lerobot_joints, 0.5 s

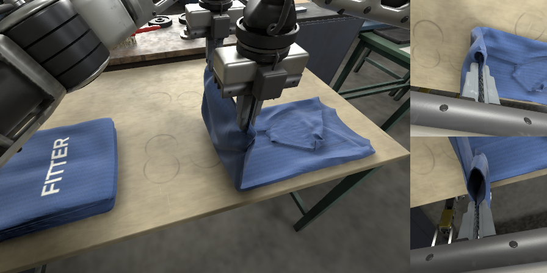R joints 98 29 -80 113 -78 100 71, 358 -70 1025, 0 0 -100, 25 -97 0, 4. L joints 92 -7 -67 42 -106 106 61, 549 -20 1024, 0 0 -100, 25 -97 0, 4. Torso joints 386. Base. Head 0 49. Camera 118 0 1256, 66 0 -75, 0 -100 0
{"right_j1.pos": 97.8, "right_j2.pos": 29.3, "right_j3.pos": -79.8, "right_j4.pos": 113.2, "right_j5.pos": -78.3, "right_j6.pos": 99.9, "right_j7.pos": 71.1, "right_grip.pos": 4, "left_j1.pos": 91.8, "left_j2.pos": -6.8, "left_j3.pos": -66.9, "left_j4.pos": 41.8, "left_j5.pos": -106.4, "left_j6.pos": 106.2, "left_j7.pos": 61.1, "left_grip.pos": 4, "t1.pos": 385.7, "forward.pos": 0.0, "left.pos": 0.0, "turn_left.pos": 0.0, "pan.pos": 0.0, "tilt.pos": 48.7}

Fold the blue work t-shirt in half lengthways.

{"right_j1.pos": 97.8, "right_j2.pos": 27.2, "right_j3.pos": -80.0, "right_j4.pos": 111.6, "right_j5.pos": -78.6, "right_j6.pos": 99.9, "right_j7.pos": 69.8, "right_grip.pos": 0, "left_j1.pos": 90.9, "left_j2.pos": -3.4, "left_j3.pos": -66.6, "left_j4.pos": 46.0, "left_j5.pos": -106.1, "left_j6.pos": 107.0, "left_j7.pos": 63.5, "left_grip.pos": 0, "t1.pos": 385.7, "forward.pos": 0.0, "left.pos": 0.0, "turn_left.pos": -2.1, "pan.pos": 0.0, "tilt.pos": 48.7}
